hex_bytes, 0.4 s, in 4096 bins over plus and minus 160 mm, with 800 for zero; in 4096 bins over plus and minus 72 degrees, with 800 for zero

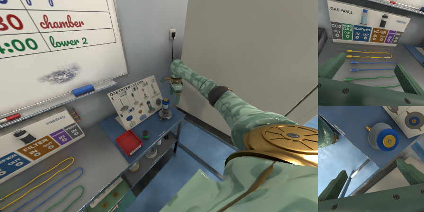R 105 430 604, 0 100 0, -22 0 98, 110. L -514 446 -83, -47 31 82, 87 0 50, 110. Base. Head -37 40. Camera 658, 0 64 77, 100 0 0

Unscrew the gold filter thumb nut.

8008008008008008000008008008008008008000009778467FD800800
